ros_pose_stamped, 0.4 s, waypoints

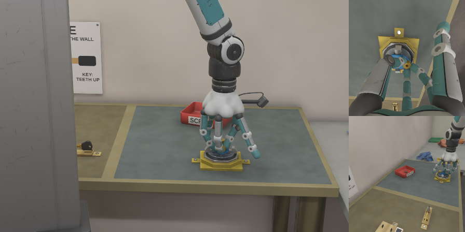R 194 -505 58, 0 0 -100, -42 91 1, 14, tips 0 -15 146, 95 -31 143, 9 12 147, -8 12 147, -89 -29 145. Camera -1098 -96 647, 91 -20 -35, -21 -98 1
pose: {position: {x: 0.1937, y: -0.5051, z: 0.0581}, orientation: {x: 0.215, y: -0.977, z: -0.002, w: 0.001}}
gripper: {position: 0.0138}
thumb: {thumb_x: 0.0000, thumb_y: -0.0149, thumb_z: 0.1465}
index: {index_x: 0.0946, index_y: -0.0307, index_z: 0.1434}
middle: {middle_x: 0.0091, middle_y: 0.0118, middle_z: 0.1467}
ring: {ring_x: -0.0083, ring_y: 0.0123, ring_z: 0.1465}
little: {little_x: -0.0889, little_y: -0.0288, little_z: 0.1454}

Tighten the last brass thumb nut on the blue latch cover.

pose: {position: {x: 0.1939, y: -0.5051, z: 0.0583}, orientation: {x: 0.274, y: -0.962, z: 0.001, w: 0.001}}
gripper: {position: 0.0153}
thumb: {thumb_x: 0.0000, thumb_y: -0.0159, thumb_z: 0.1465}
index: {index_x: 0.0956, index_y: -0.0307, index_z: 0.1434}
middle: {middle_x: 0.0101, middle_y: 0.0119, middle_z: 0.1467}
ring: {ring_x: -0.0083, ring_y: 0.0133, ring_z: 0.1465}
little: {little_x: -0.0887, little_y: -0.0288, little_z: 0.1455}
